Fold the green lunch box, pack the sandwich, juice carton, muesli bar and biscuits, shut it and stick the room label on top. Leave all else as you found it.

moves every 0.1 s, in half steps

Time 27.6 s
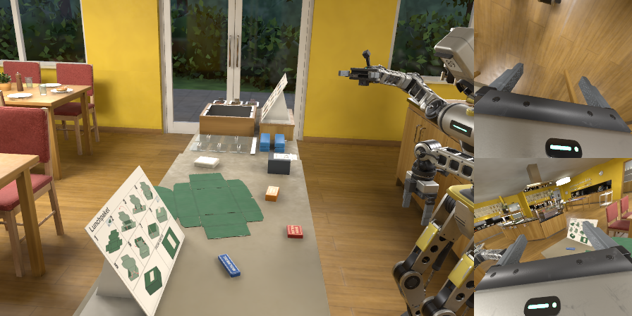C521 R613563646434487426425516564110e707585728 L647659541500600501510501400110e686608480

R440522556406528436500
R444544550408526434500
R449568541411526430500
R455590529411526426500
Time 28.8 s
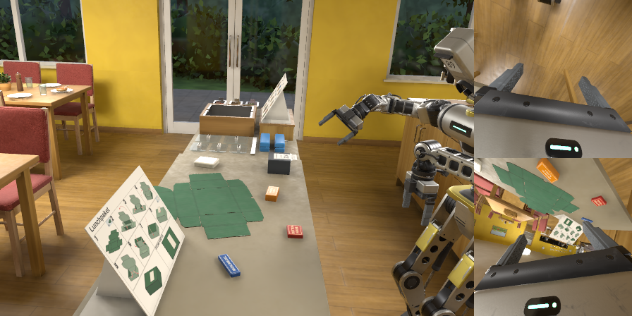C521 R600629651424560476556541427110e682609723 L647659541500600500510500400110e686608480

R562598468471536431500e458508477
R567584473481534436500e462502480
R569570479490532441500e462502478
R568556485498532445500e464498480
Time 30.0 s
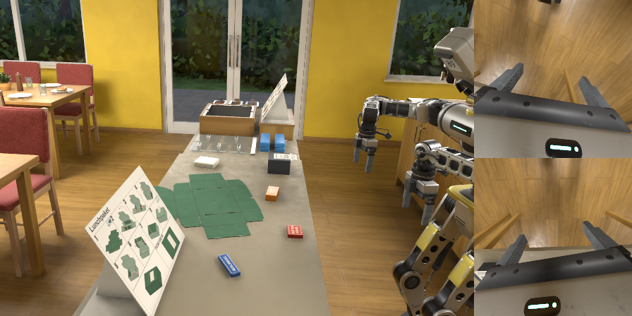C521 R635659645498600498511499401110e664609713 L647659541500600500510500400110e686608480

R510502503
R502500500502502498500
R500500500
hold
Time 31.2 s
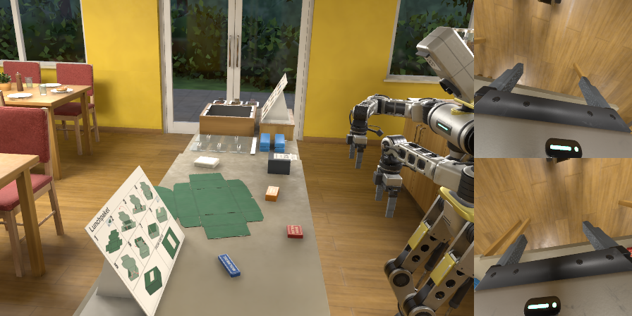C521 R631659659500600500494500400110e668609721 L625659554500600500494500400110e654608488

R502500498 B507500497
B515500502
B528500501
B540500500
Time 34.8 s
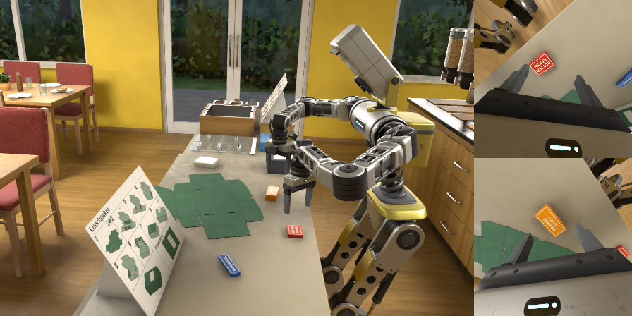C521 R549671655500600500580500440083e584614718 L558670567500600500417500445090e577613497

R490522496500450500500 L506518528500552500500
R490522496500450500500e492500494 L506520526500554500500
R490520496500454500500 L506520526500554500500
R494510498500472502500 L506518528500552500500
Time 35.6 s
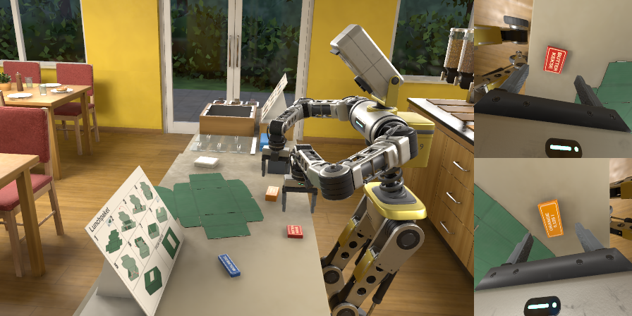C521 R546676654500600500597501478083e582615716 L560676577500600500400500506090e572617505

L500498500500500500500
R500506500 L498506500
R496538502 L494538500
R490572502 L492572498
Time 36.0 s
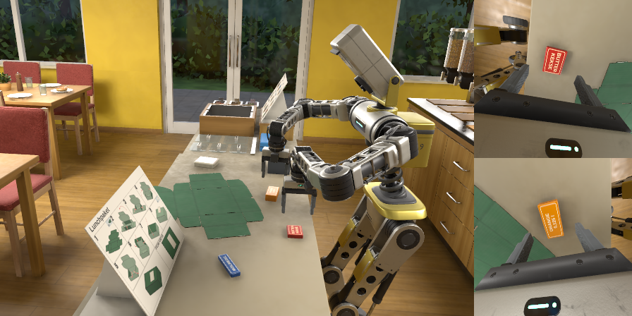C521 R546679654500600500597501477083e582616716 L560680576500600500400500506090e572619506

R490576502 L494576498
R496564500500498500500 L496564500
R500556500 L500556500e502520508
R500550500 L500550500
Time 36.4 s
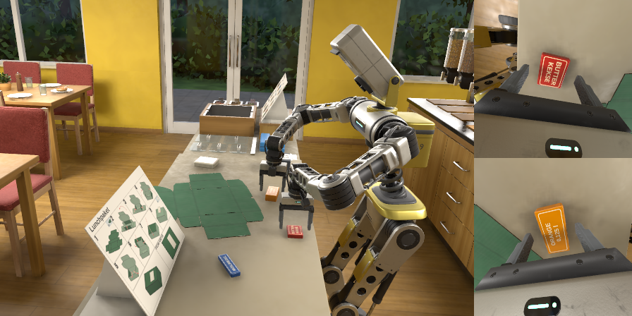C521 R544695654500600500598500478083e581622714 L559695576500600500400500506090e573625507

R500530500 L500530500
hold
R500500500
L500500500
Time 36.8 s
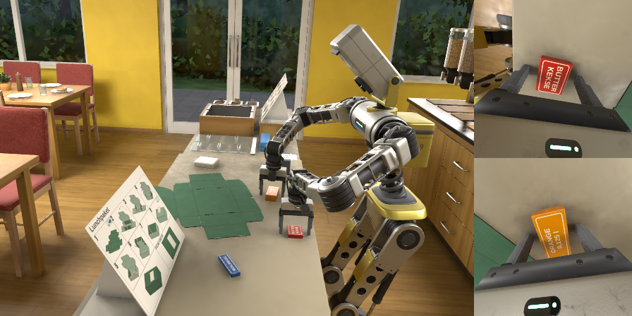C521 R544698654500600500598500478083e581624713 L559699576500600500400500506090e573627508

R500500500500500500460 L500500500500502500460
R500500500500500500460 L500500500500502500460
R500500500500500500471 L500500500500500500468
hold
hold
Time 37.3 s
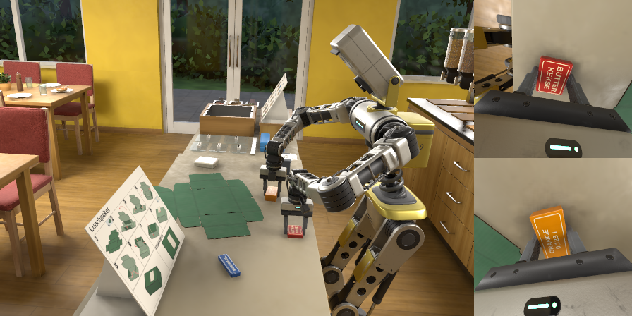C521 R545698654500600500598500478048e581624713 L559699576500600500400500507054e573627508

R500500500500500500493 L500500500500500500494
R500500500500500500504
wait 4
R498460502500502500500 L500458498500498500500
R498424508500506500500e504464516 L496420492500494500500
R494426526498516500500e512460522 L488426472500482500500
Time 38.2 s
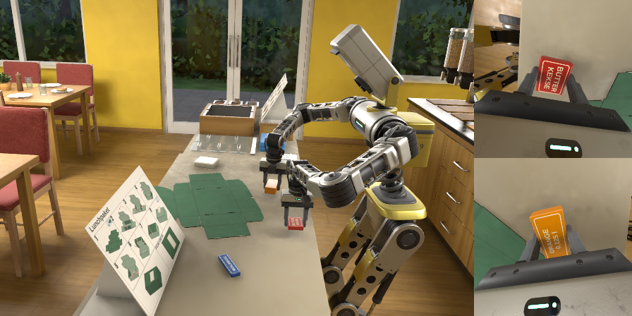C521 R544688656500600500597500475048e582620715 L558688575500600501400500503054e573623506

R486454546500528500500 L480456448500468500500
R479476564500540500500 L473478430500458500500
R477488574500546500500 L469490420500450500500
R475494580500548500500 L467496414498448500500
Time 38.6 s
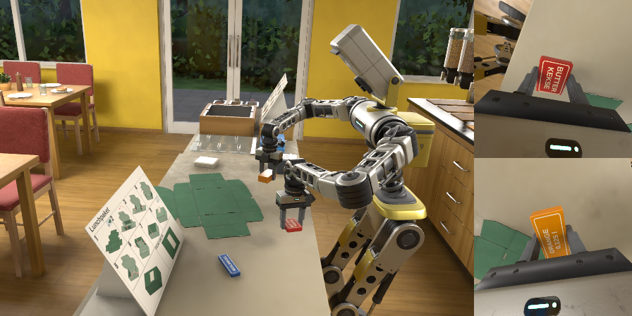C521 R540683670500600500584500446048e588616721 L552684559500600500405500469054e581618495

R475496580500550500500 L469498414498448498500
R475496580500550500500 L467496414500448500500
R475496580500550500500 L467496414500448500500
R475494580502550500500 L467496416500448500500e534482474
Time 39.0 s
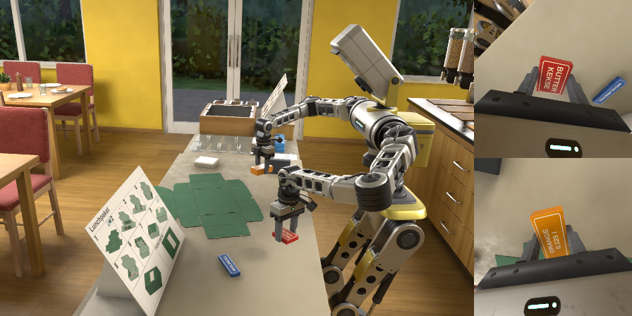C521 R534683688500600500558500418048e594614725 L545683540500600500424501435054e591615487

R475494580502548500500 L469496416498446500500
R475494580500548500500 L467496414498446502500
R475496580500550502500 L467496414500448500500
R475496578500550502500 L467496414500448500500
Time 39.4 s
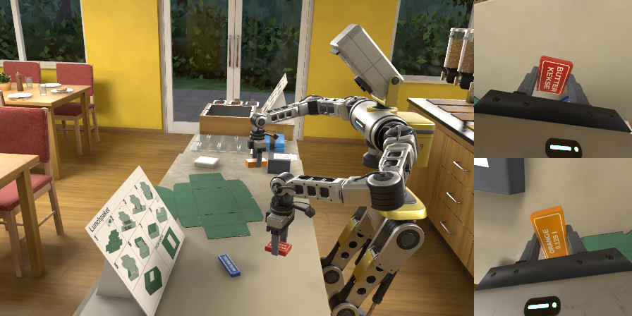C521 R529682706500600500523500403048e596613726 L538682521500600500457500410054e597612483

R475498578500548500500e492494498 L469498416500448500500
R477506570502542500500 L471506422498452502500
R482522556502536500500 L475518434498460502500
R490552532500522500500 L484550458500474500500
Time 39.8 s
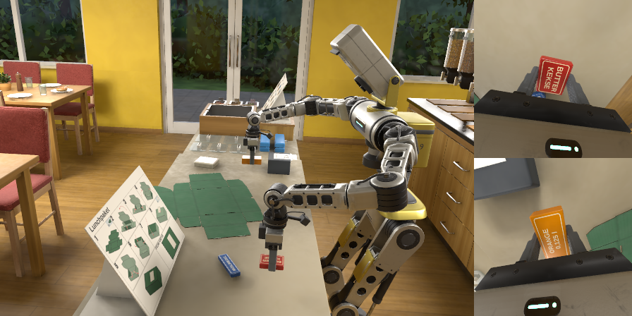C521 R524685720500600500493500400048e595613725 L532685505500600500489500401054e598613482

R496574514 L492576482
R500568502 L498572496498498500500e484518512
R500546500 L500550500
R500522500 L500524500500500502500
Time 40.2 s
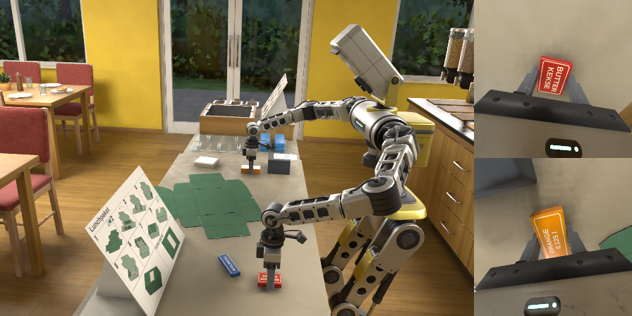C521 R524698721500600500492500400048e592619723 L531698504500600499492499400054e595617485

hold
hold
R500500500500502500511 L500500500500500500512
hold
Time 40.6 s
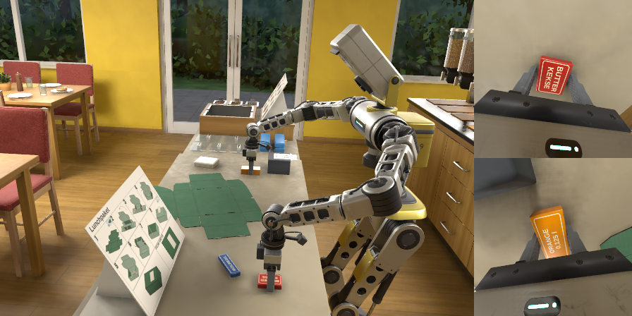C521 R524698720500600500491500400059e592619722 L531699504500600500492500400066e596617485

hold
hold
R500492498 L500492502
R498456496 L500456504
R492420492500500502500 L500422510
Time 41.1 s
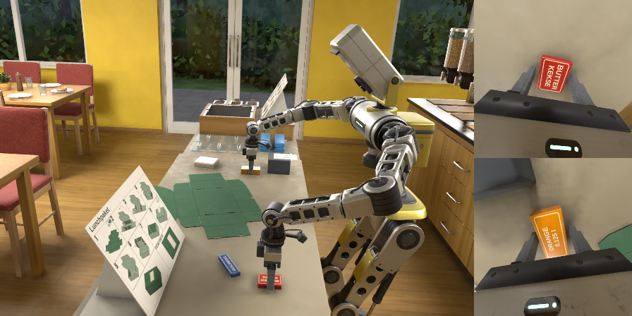C521 R524695720500600500492500400059e593618723 L531695504500600500492500400066e596616484

R472424472498502508500 L498428536502502498500
R450446450494502512500 L493454566504502498500
R431464433492504514500e462494478 L491478590504502498500
R425472425492504516500e456496472 L491486602504504500500
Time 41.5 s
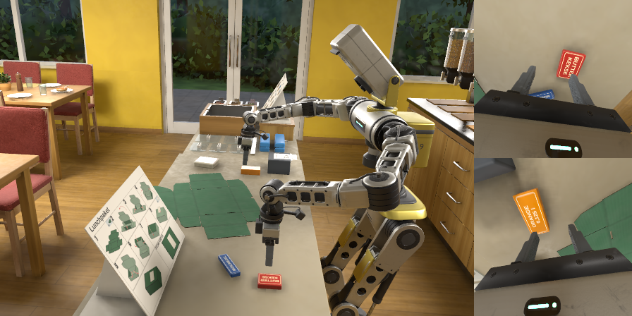C521 R516682712493600497490496401059e589614722 L530684514500600501491501400066e593614485

R423476421492504518500 L491490608504504500500
R429484425492504518500 L491492608504504498500
R446514446494504514500 L491492608504504498500e448504542
R466548468496502508500 L491490606504504500500
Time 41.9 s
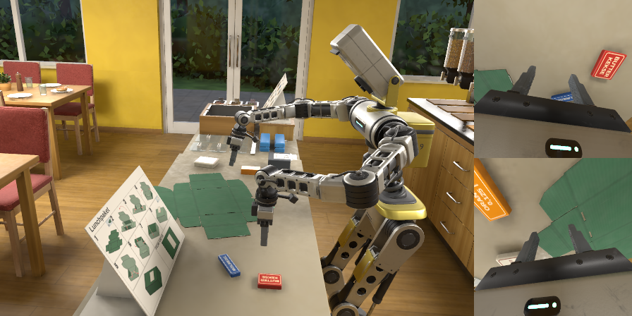C521 R499679695480598491488489401059e580616715 L528681541501600504487505401066e583615493

R486562486 L491490606504504500500
R496554496500500502500 L491492608504504500500
R500532502 L491490608504504500500
L491490606506504500500
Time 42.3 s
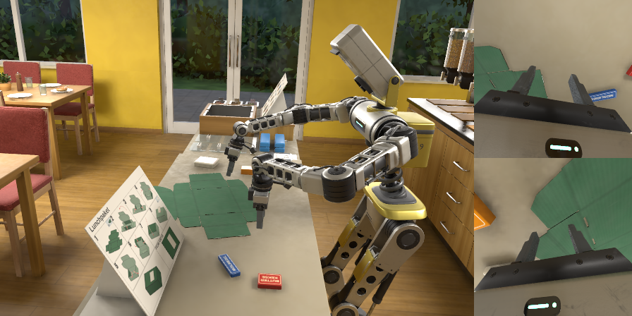C521 R497690693478597491488488402059e578621711 L526679565501600507484507401066e572618506

L491490606e455498570
L491492606504504500500
L491492606504504500500
L493500598504504498500
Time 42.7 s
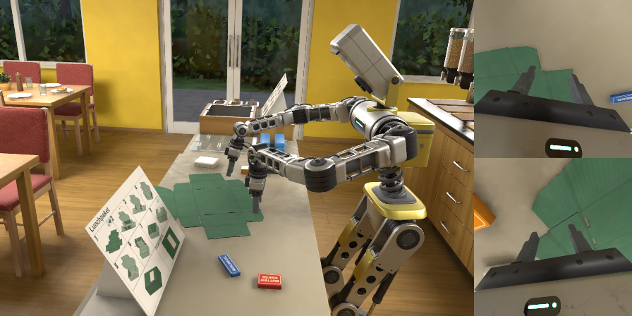C521 R497690693478597491488488402059e578621711 L524677585502600510482510402066e562618522

L495526572504502500500
L498556542
L498564518
L500554504
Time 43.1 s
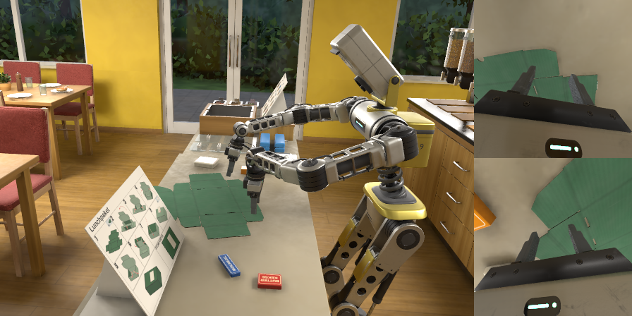C521 R497690693478597491488488402059e578621711 L523687599503599511481512402066e561624533

L500530500
hold
hold
R500524500500500500491 L498524500500500500484
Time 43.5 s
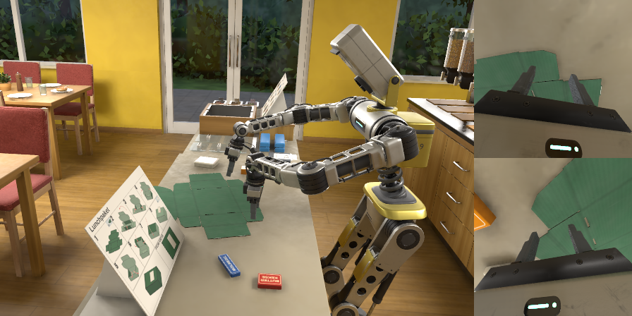C521 R497690693478597491488488402059e578621711 L523691599502599512481512403066e561626533

R498546500 L498546500
R498546498 L500544502
R500528498 L500528504e500506510
R502512494 L498514506
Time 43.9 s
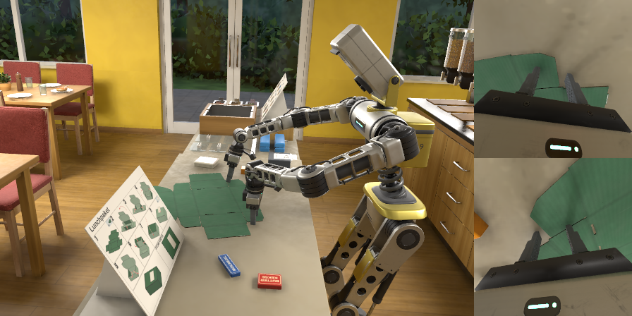C521 R497698693478597491488488402050e577624709 L523698599502599511481511402050e562629535

R504512488 L498510512
R506510476 L494510522
R508510466 L492510532504502500500
R506510474 L494508530
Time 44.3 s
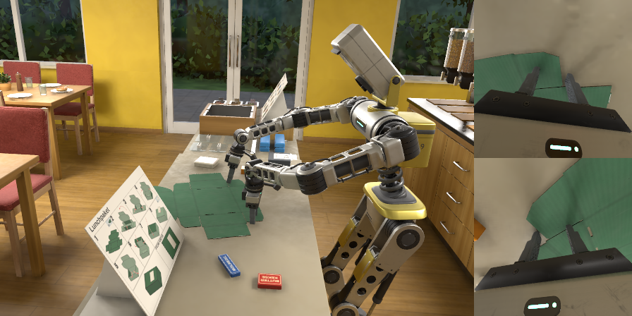C521 R498698690477597493488490401051e578625709 L522698601502600509482509402051e561628539

hold
L498508520
hold
hold
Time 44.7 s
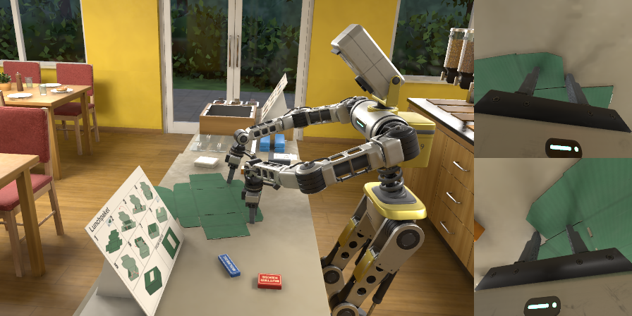C521 R498698690477597493488490401051e578625709 L522698602502600508483508402052e561628540

B495500500
B483500500
B470500500
B463500500
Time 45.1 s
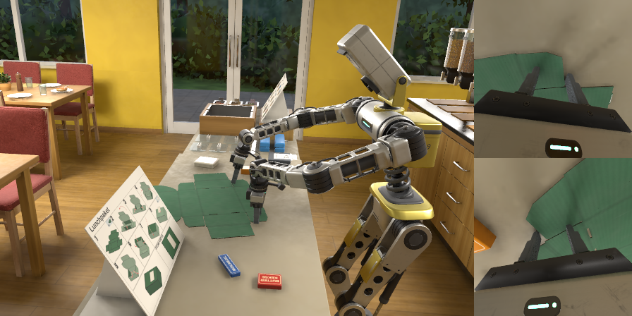C521 R505698691476597494488491401051e584624709 L529698602501600508481508402051e567628540

B467500500
B482500500
hold
hold
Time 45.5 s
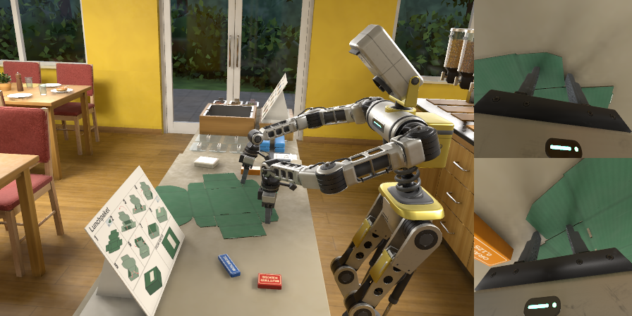C521 R514698691478597494487491401051e594625709 L537698602501600508481508402051e577628540

hold
hold
hold
R500506470492500500500 L494506506510502502500
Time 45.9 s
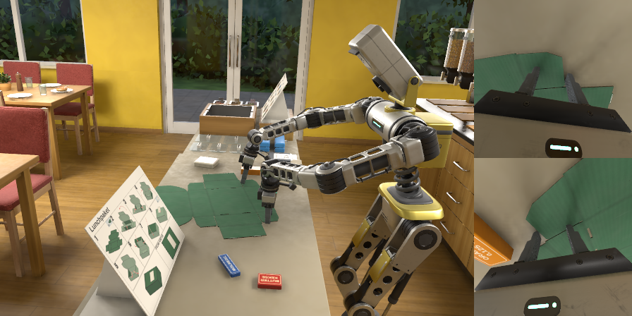C521 R514698691478597494487491401052e593624709 L537698602502600509482509402051e576628540

R500504460492502500500 L484504494510504506500
R504504442492504496500 L464504472508506510500
R507504428492504492500 L452504456508510510500
R515504422490504486500 L456504452508510510500
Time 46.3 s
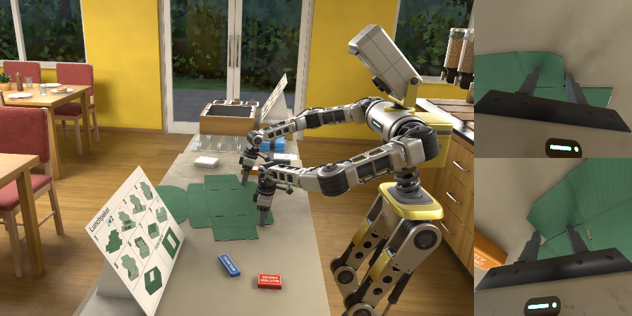C521 R515698684481598495483492402052e592625708 L530698594497599511478510403051e577628535

R525506426488504484500 L470504458508508508500
R543506432488500482500 L498504466504508500500
R561506437488498482500 L524506472502506490500
R574506445488496484500 L550506480502502486500
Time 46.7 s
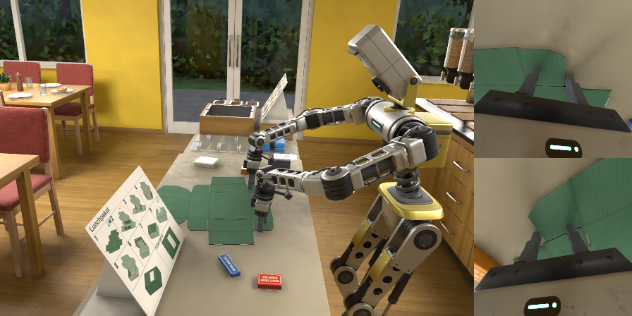C521 R524698676493599493482491402052e592625707 L531698585499599511476510403051e579628528

R584506449488496486500 L566506485502500488500
R588504451490496492500e532496534 L572506487e520500452
R590504453492496496500 L572506489504498496500
R590504453492496496500 L574506491506496496500
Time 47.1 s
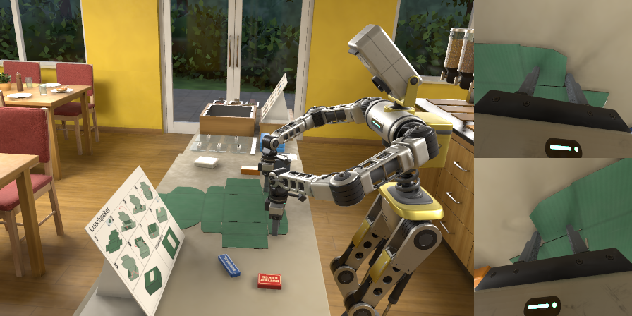C521 R542698670496600492485491401052e599624715 L544698579501600509478509403051e583627518

R590504453492496496500 L574504491506498496500
R590504453 L576504491506498496500
R588504453492496498500 L574504491506498496500
R584504453492494498500 L574504489506496496500
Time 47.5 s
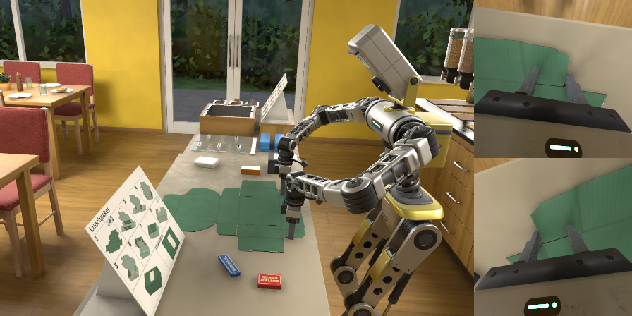C521 R559698664497600492489492401052e606624720 L558698574500600509481509402051e589627508

R578504449490494496500 L574504487506494496500
R570504445490490496500 L572504481506490496500e536496456
R559504441490488496500 L568504477508488496500
R547504440492490498500 L564504477506486496500
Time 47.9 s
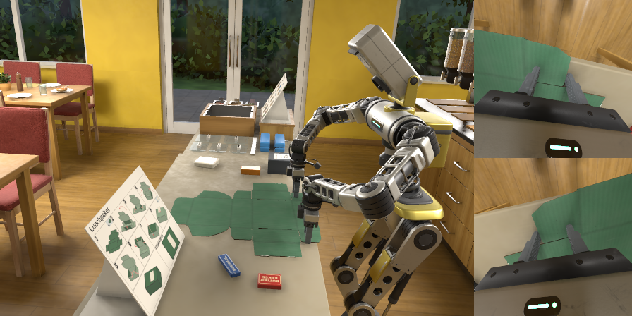C521 R572698657499600492496492400052e608625721 L571698567499600510490510401051e597626498

R539504440490492498500 L558504476506486496500
R530504446490494498500e486510488 L546506482506486496500
R526504452490494498500 L536506488506488496500
R518504462 L526504498506492496500
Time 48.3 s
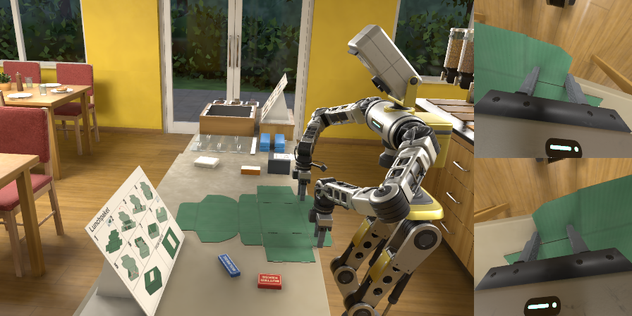C521 R576698651499600493500493400052e606626719 L578698562498600510500510400051e604625492

hold
L508504510
hold
R506502480488500498518 L504502508506502498519
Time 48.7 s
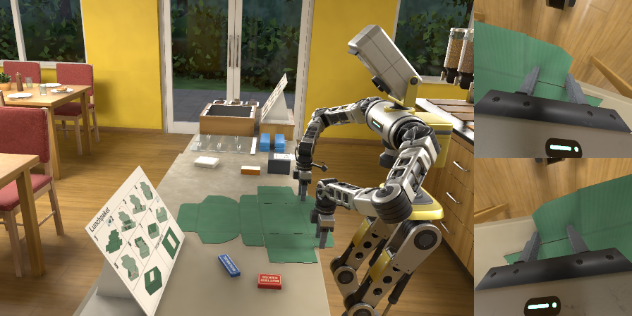C521 R577698650499600492501492400055e605627719 L579698562499600510501510400052e605625491

R506500494 L504500494
R504496524 L502492474
R496468522 L504460480500504500500
R484440496500500502500 L504438498496512504500
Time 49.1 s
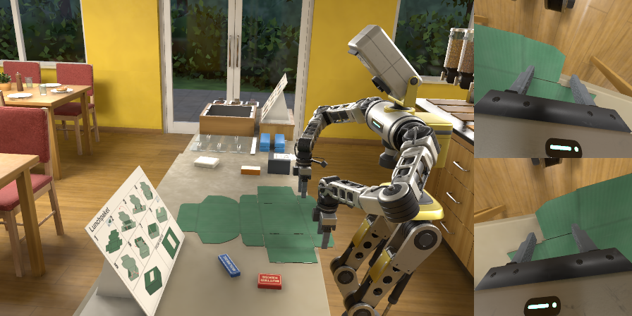C521 R576693652499599488501488401070e608624721 L580693559499599511497511401070e608623488

R456454466504500506500 L506456516492526508500
R432484443508500508500 L508488528488540512500
R421500435510500508500 L510504532484548514500e456508534
R421502433508500510500 L512504534484550516500
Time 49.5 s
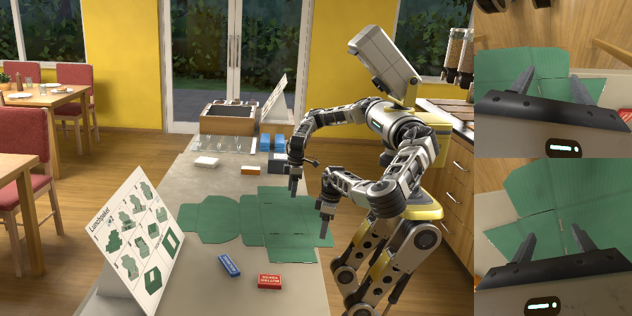C521 R562689640494600494502494400070e595626711 L582690565492600503467500406070e602622492

R421502433508500512500e437506423 L512502534484548516500
R425508437508500510500 L510502534484548516500
R438528451506500508500 L510504534484550516500
R460548468504500506500 L512504536484550514500
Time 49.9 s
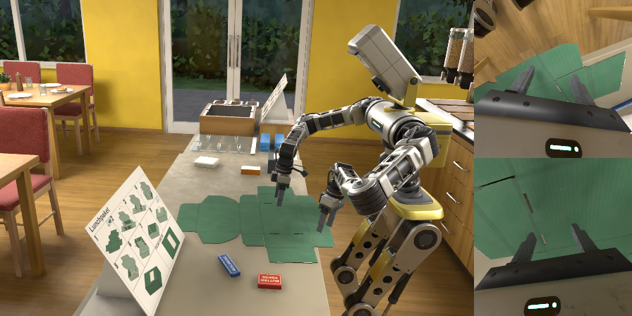C521 R547693627488599499502499400070e584628694 L585690572479598496435483426070e593625502

R480552484 L510502536484548514500
R494544496 L510502536486548516500
R500526500500498502500 L512504536486548516500e466504556
L510504536484548514500
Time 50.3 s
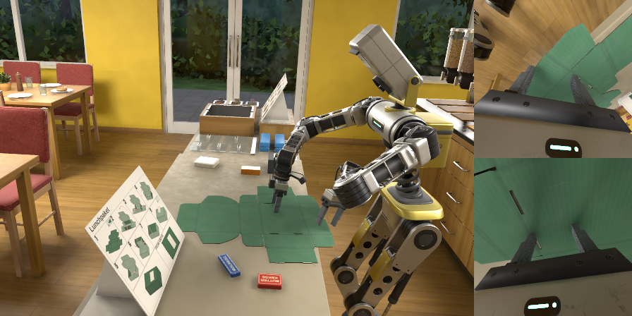C521 R545698626486599500502500400070e583632690 L587691580466594495416467457070e585627514

L506502538484548514500
L508504538484548514500
L504510534486544514500
L498518528490536512500
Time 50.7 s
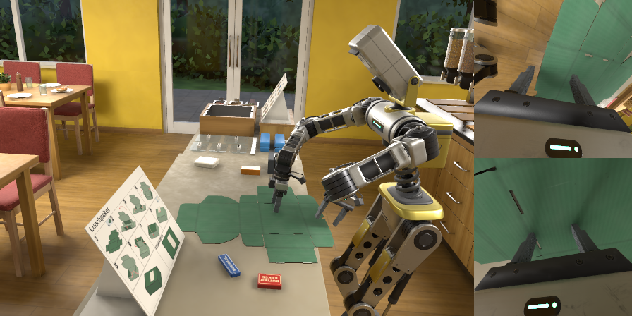C521 R545698626486599500502500400070e583632690 L589692587456590497411456488070e579628526

L488538518494522506500
L480552508e502508508
L484536500
hold
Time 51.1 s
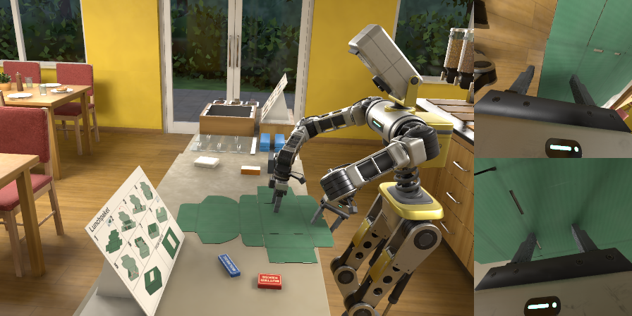C521 R545698626486599500502500400070e583631690 L586700590453588499412453498070e579629529

L498502498500500500500
L498500500
L496500500
L488500500
L478496500
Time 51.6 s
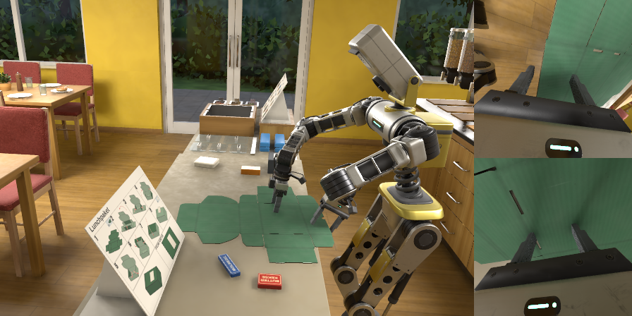C521 R545698626486599500502500400070e583631690 L585700590453588499412453498070e579629529

L478476500500500498500
L482454500
L480448500500500494500
L472450500500500490500
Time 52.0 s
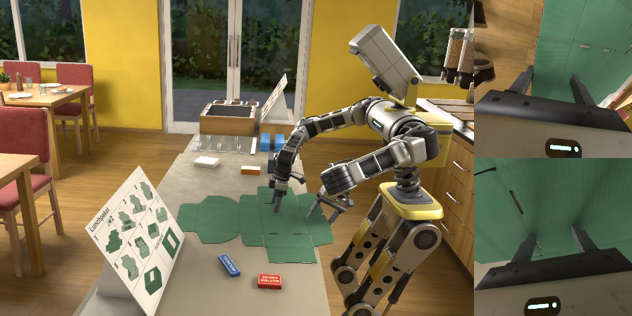C521 R545698626486599500501500400070e583632690 L582692589456590499410456499071e578623526

L462454500502498488500
L454460502502498488500
L446470502500500482500
R506524504500498498500 L442480499500500474500
